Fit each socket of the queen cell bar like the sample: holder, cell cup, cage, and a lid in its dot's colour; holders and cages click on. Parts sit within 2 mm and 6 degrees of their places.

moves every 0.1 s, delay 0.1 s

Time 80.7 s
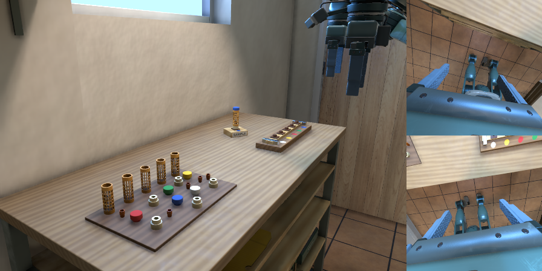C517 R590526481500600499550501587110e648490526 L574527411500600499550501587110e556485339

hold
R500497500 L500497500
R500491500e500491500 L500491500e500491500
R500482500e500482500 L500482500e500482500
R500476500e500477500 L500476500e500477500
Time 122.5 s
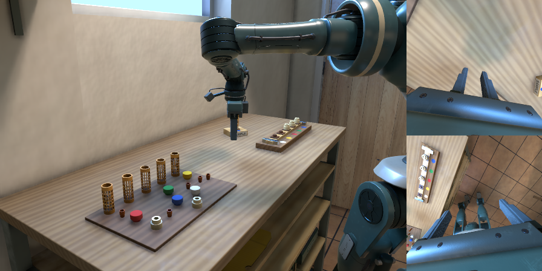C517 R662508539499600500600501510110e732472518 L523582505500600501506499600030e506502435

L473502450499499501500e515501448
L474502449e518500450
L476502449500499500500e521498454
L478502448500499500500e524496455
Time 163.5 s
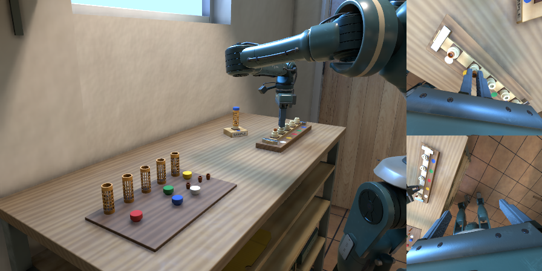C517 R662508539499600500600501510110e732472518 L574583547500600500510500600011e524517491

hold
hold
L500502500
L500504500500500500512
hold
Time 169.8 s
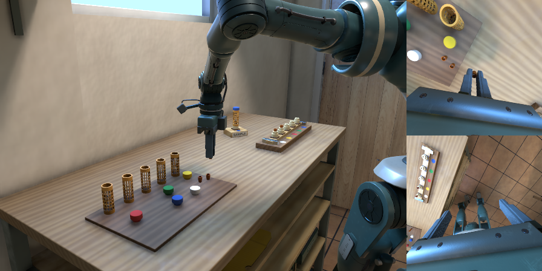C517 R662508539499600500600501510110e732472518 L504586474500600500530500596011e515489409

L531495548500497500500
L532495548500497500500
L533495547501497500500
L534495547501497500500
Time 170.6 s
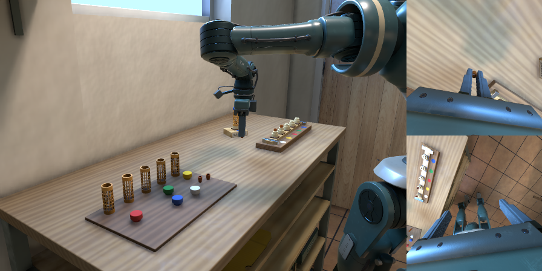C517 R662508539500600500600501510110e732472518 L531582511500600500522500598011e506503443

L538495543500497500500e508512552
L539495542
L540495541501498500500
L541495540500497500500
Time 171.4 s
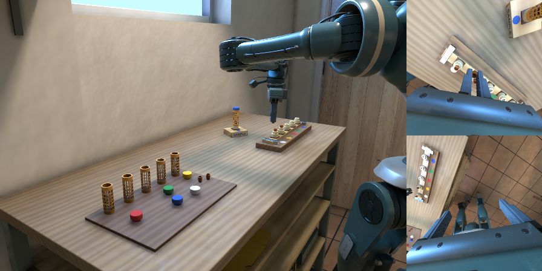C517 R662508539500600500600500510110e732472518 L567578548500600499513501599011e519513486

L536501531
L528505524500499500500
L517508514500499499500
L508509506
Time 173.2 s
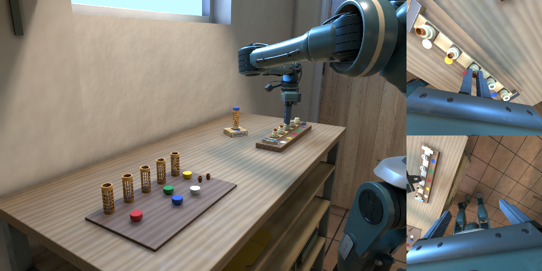C517 R662508539499600500600501510110e732472518 L582583560500600500510500600011e535518502

L500504500500500500512
L500504500
hold
hold
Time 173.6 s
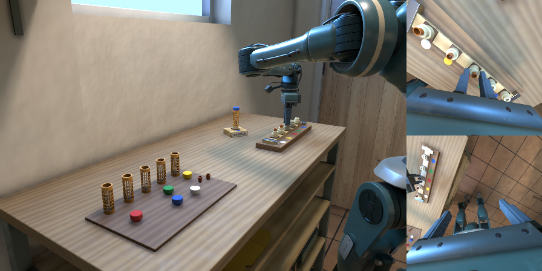C517 R662508539499600500600501510110e732472518 L582585560500600500510500600023e535518502

L500498500
L499492499
L496486497
L485485488
L472489479
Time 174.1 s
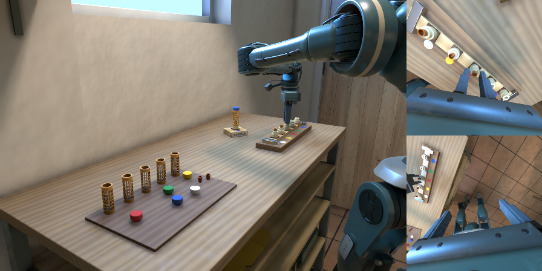C517 R662508539499600500600501510110e732472518 L582583560500600500510500600023e534517501

L461495471
L457500466500500500500
L456503463e468489457
L457503461e472490455
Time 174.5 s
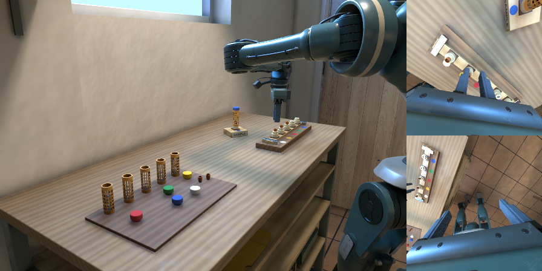C517 R662508539499600500600501510110e732472518 L567579549500600500510500600023e521514489

L457503460e475490452
L458504460
L460504459
L461503458500500501500
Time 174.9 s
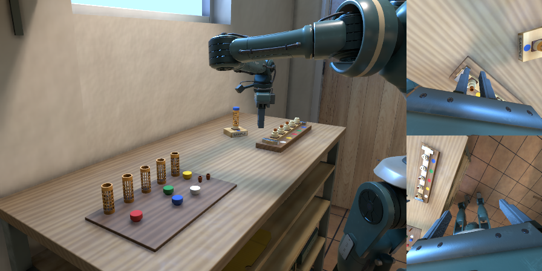C517 R662508539499600500600501510110e732472518 L549580532500600500510500600023e510510468

L461503457
L462503457
L464504455
L465503455
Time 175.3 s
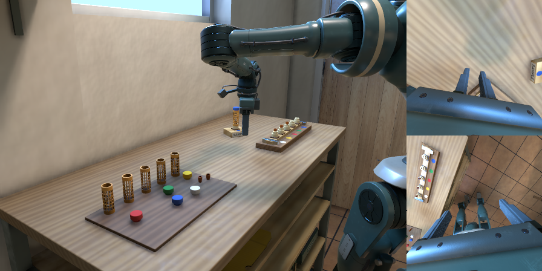C517 R662508539499600500600501510110e732472518 L534582517500600501510499600023e506504447

L467503453
L467503453
L469504452
L470504451e514484459
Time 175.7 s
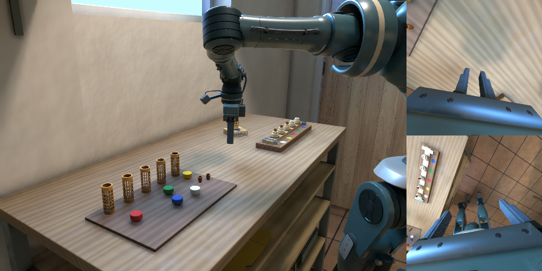C517 R662508539499600500600501510110e732472518 L518583495500600500510500600023e508496427

L471503450
L472503450
L474504449
L475505450e517488474
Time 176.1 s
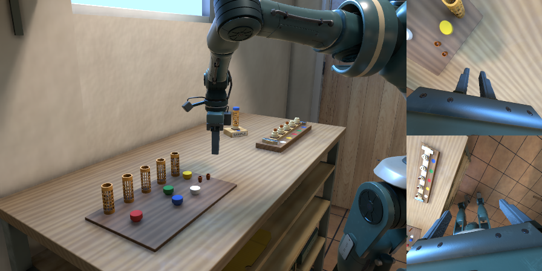C517 R662508539499600500600501510110e732472518 L505585474500600500510500600023e514489411

L479507455e515493478
L484510463
L490512478
L495511491
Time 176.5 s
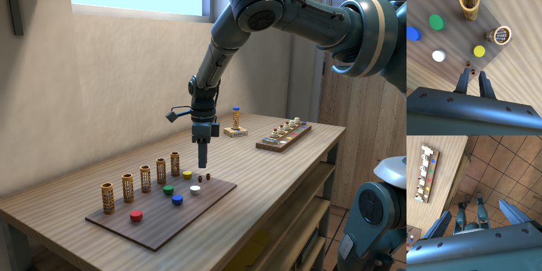C517 R662508539499600500600501510110e732472518 L497587457500600500510500600023e520485401

L499507498
hold
hold
hold
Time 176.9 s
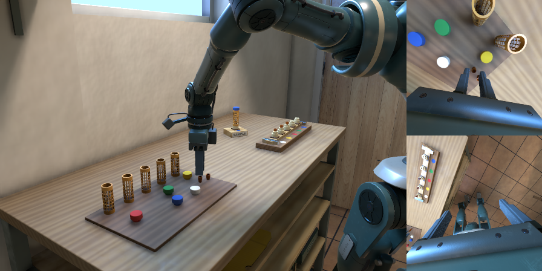C517 R662508539499600500600501510110e732472518 L495591453500600500510500600023e520485402

L500507501
L500514501
L500514500
L500509500
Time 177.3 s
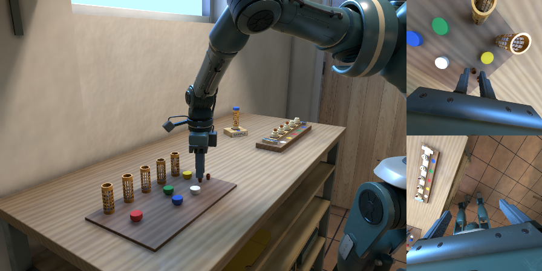C517 R662508539499600500600501510110e732472518 L495593453500600500510500600023e519486403

L500504500
hold
hold
L500500500500500500487
hold
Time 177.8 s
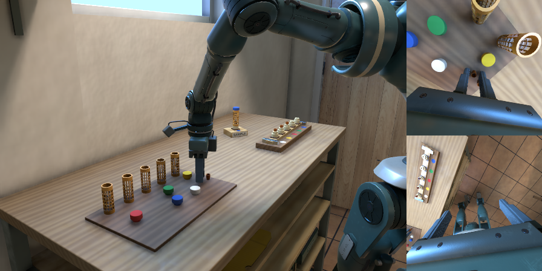C517 R662508539499600500600501510110e732472518 L495596453500600500510500600023e518487405

hold
hold
hold
hold
L501492502
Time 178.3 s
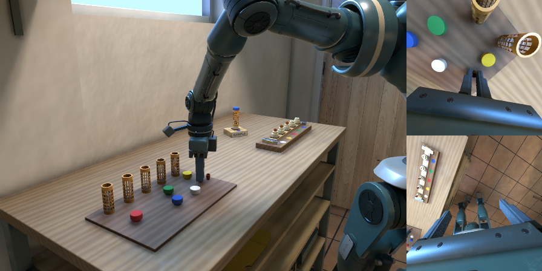C517 R662508539499600500600501510110e732472518 L495596453500600500510500600011e518487405

L502484506
L508480518e502498497
L515482532e496503505
L521488543e489507516
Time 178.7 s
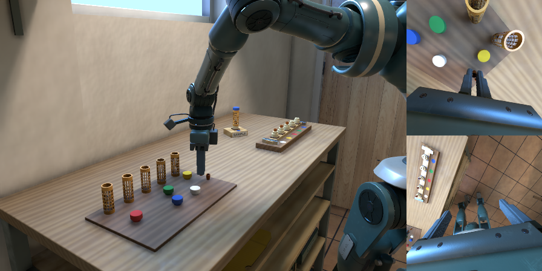C517 R662508539499600500600501510110e732472518 L497590456500600500510500600011e519486403

L523493547e485511523
L525495549
L526495549
L527496548
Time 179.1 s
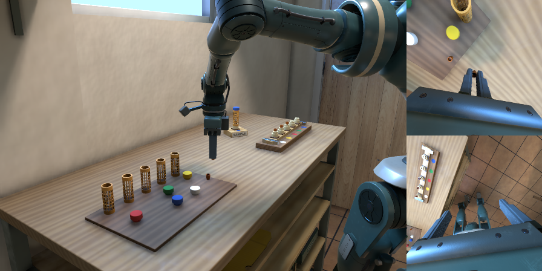C517 R662508539499600500600501510110e732472518 L506586475500600500510500600011e513490412

L528496548
L529496547
L530495546
L531495546
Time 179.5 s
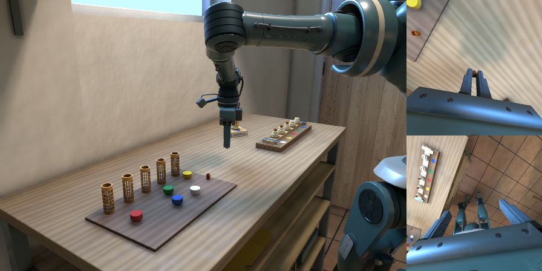C517 R662508539499600500600501510110e732472518 L518585495500600500510500600011e508497428

L531495545
L532496544
L533496544
L534496543e506512549
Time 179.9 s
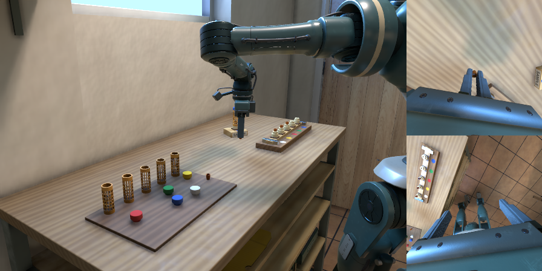C517 R662508539499600500600501510110e732472518 L530583512500600500510500600011e506504447

L535495542
L535495542
L536496541
L537496540
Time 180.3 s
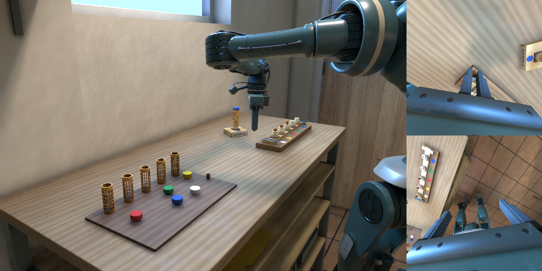C517 R662508539499600500600501510110e732471518 L546581532499600500510500600011e510509467

L538495539
L539495539500500499500
L539496538
L540496537
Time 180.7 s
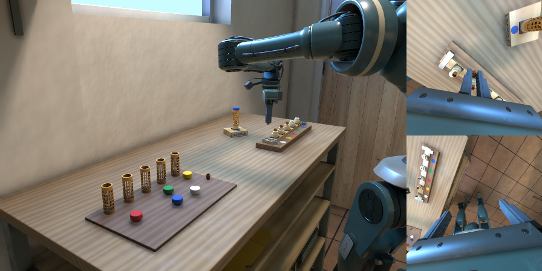C517 R662508539500600500600500510110e732471518 L563579548500600500510500600011e520513487

L541496537
L542496536
L540497533
L533501527
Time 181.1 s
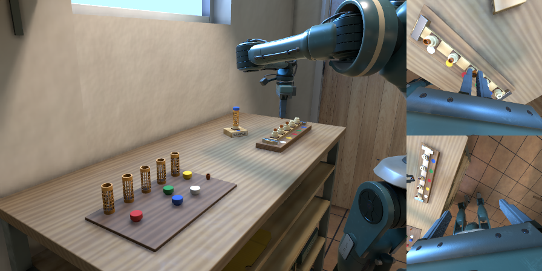C517 R662508539500600500600500510110e732471518 L580577564500600499510501600011e535514503

L525506520
L514509512
L506509505
L501507501
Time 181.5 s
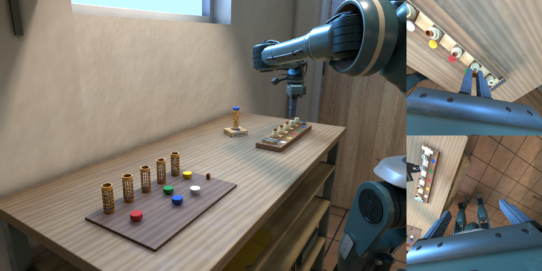C517 R662508539499600500600501510110e732471518 L591579572500600500510500600011e548516511

L500505500
hold
hold
L500500500
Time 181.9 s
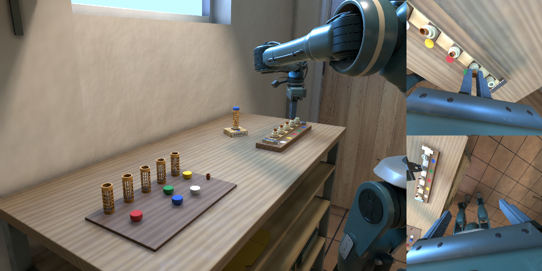C517 R662508539499600500600501510110e732471518 L591581573500600500510500600011e548517511

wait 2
L500502500
L500503500
L500505500
L500505500
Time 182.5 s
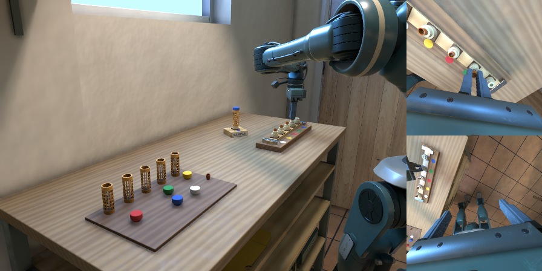C517 R662508539499600500600501510110e732471518 L591582573500600500510500600011e548517511

hold
L500501500
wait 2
L500502500
L500504500500500500512
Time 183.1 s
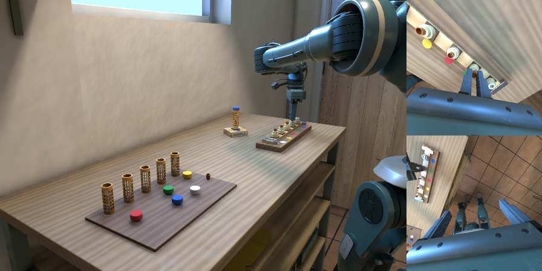C517 R662508539499600500600501510110e732471518 L591583573500600500510500600011e549518511

hold
L500501500
hold
L500499500
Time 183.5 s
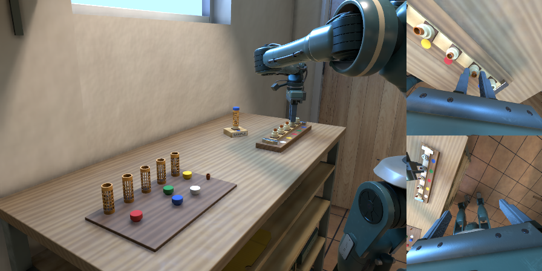C517 R662508539499600500600501510110e732471518 L591584573500600500510500600023e549518511

L499493499
L496486497
L484485489
L471489480
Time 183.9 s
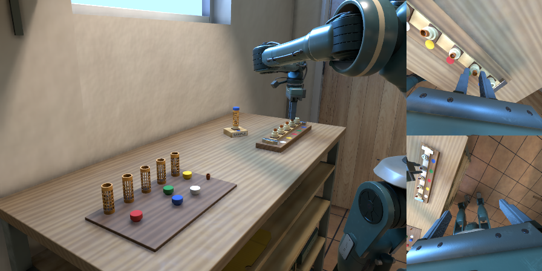C517 R662508539499600500600501510110e732471518 L590581572500600500510500600023e548517511

L461495473
L457500468e459494468
L455503465
L456503464
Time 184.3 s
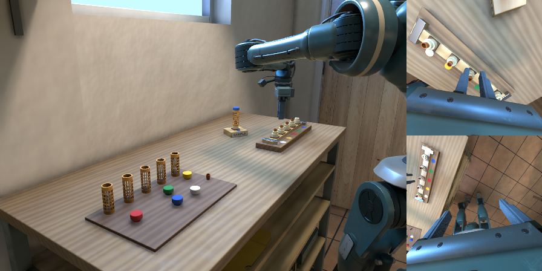C517 R662508539499600500600501510110e732471518 L574579560500600500510499600023e532514500

L457503462
L458503461
L459503461
L460503459
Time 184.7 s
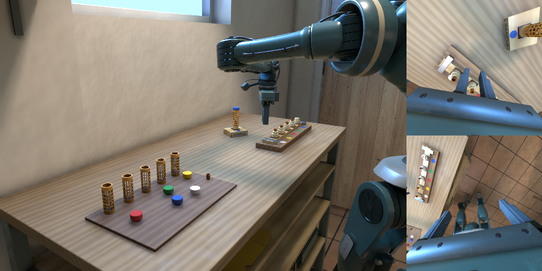C517 R662508539499600500600501510110e732471518 L555580544500600500510500600023e518512483

L461503458
L462503457500500501500
L464504456
L465503455
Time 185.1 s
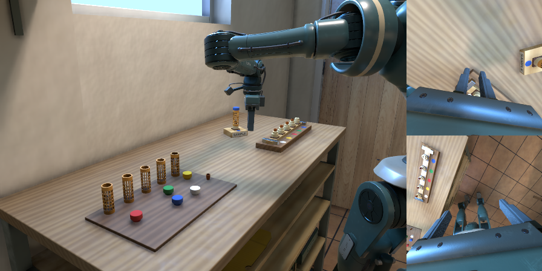C517 R662508539499600500600501510110e732471518 L541581529500600501510499600023e509509462

L467503454
L468503453
L470503452
L471503452
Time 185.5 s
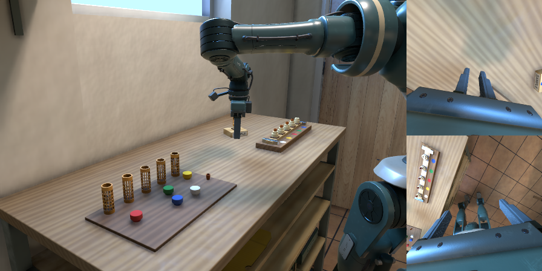C517 R662508539499600500600501510110e732471518 L525583507500600501510499600023e506502441

L472503451e509483454
L473503450e512484456
L475503449e515483458
L476503449e517482461
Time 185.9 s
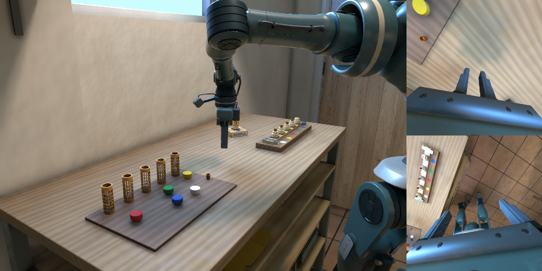C517 R662508539499600500600501510110e732472518 L514584489500600500510500600023e509494422

L478504448
L479504449
L483508454
L487511463
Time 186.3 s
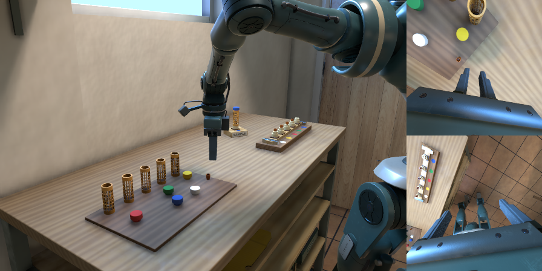C517 R662508539499600500600501510110e732472518 L504586465500600500510500600023e517487407

L492512478e505499491
L496510491
L499507498
hold
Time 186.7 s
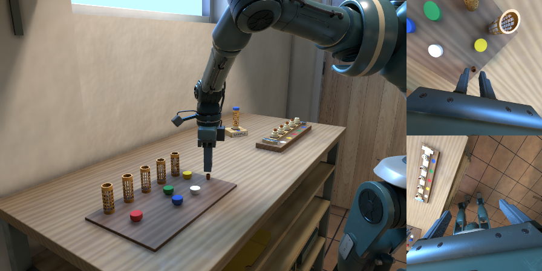C517 R662508539499600500600501510110e732471518 L501590457500600500510500600023e519485403

hold
hold
L500507501
L500513501
L500514500
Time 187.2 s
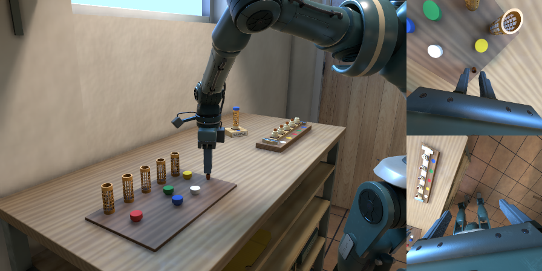C517 R662508539499600500600501510110e732471518 L501592457500600500510500600023e519486403

L500509500
L500504500
L500501500
hold
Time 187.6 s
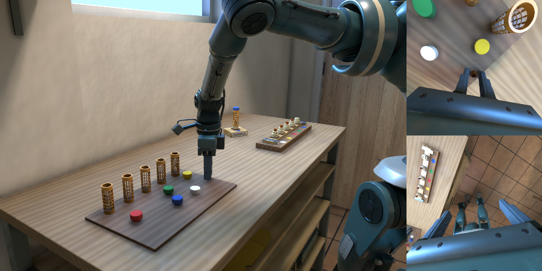C517 R662508539499600500600501510110e732471518 L501596457500600500510500600023e517487406

L500500500500500500487
hold
hold
hold
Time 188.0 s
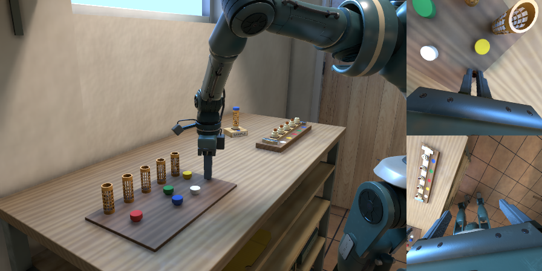C517 R662508539499600500600501510110e732471518 L501596457500600500510500600012e517487406

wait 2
L501493502
L503485508
L508483523
L513486538e491508513
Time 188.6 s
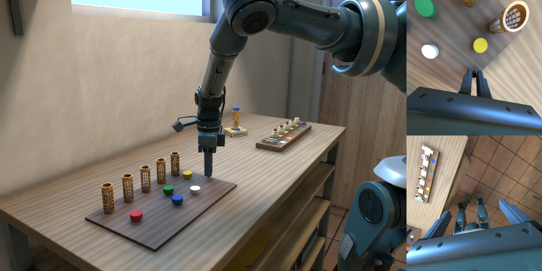C517 R662508539499600500600501510110e732471518 L501593458500600500510500600011e518486405

L518491548e486515522
L520494553
L522495553
L524495553
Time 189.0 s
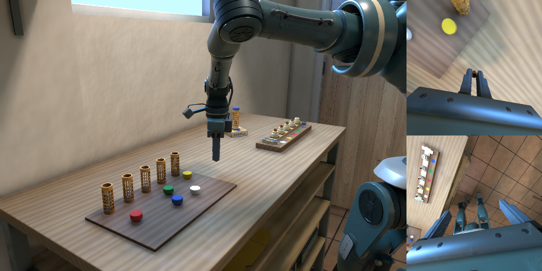C517 R662508539500600500600500510110e732472518 L508588477500600500510500600011e513491414

L525495552
L525495552
L527495551
L529495550
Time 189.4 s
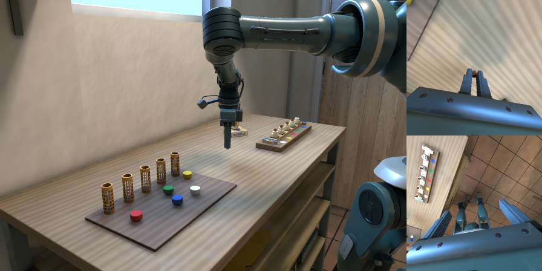C517 R662508539499600500600501510110e732472518 L517587496500600500510500600011e507499431

L530495549
L531495549e502512551
L533495548e507511553
L533494547
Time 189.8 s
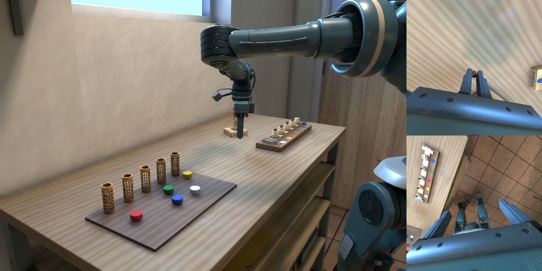C517 R662508539500600500600501510110e732472518 L532584519500600500510500600011e506506452

L535496545
L536495545
L537495544
L538495543500500499500
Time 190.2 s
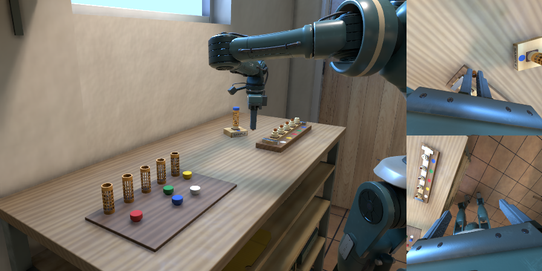C517 R662508539499600500600501510110e732471518 L546582539500600500510500600011e512510473

L539495542
L541495541
L542495540
L543495539
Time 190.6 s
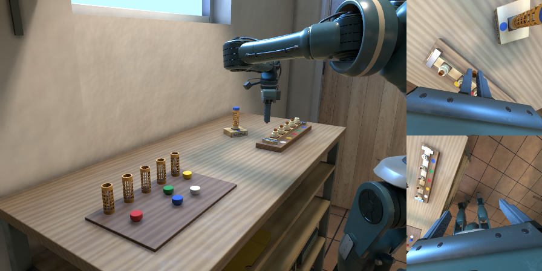C517 R662508539500600500600500510110e732471518 L563580556500600499510501600011e524513492

L543495538
L544495537
L545496535
L545496533
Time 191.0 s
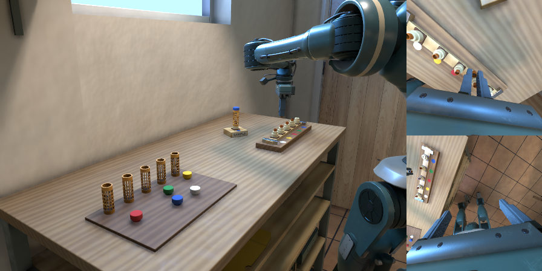C517 R662508539500600500600500510110e732471518 L581578572500600499510500600011e542514508

L538500528
L530504522
L518509513
L508510506
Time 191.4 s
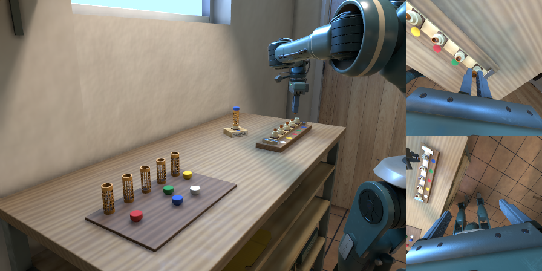C517 R662508539499600500600501510110e732471518 L597577583500600500510500600011e563514518

L501508502
L500505501
hold
L500501500
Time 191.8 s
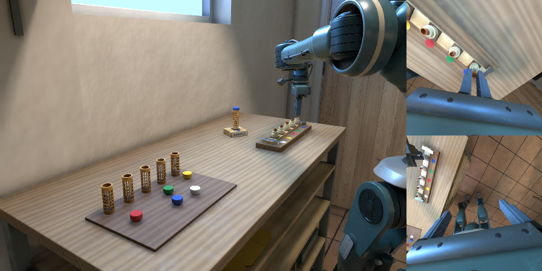C517 R662508539499600500600501510110e732471518 L600581586500600500510500600011e567515518

hold
hold
hold
L500502500
L500503500
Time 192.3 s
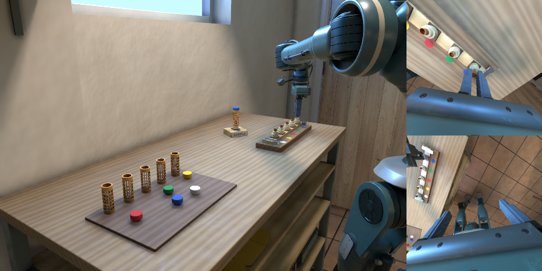C517 R662508539499600500600501510110e732472518 L600581586500600500510500600011e567515518

L501505500
L501505500
hold
hold
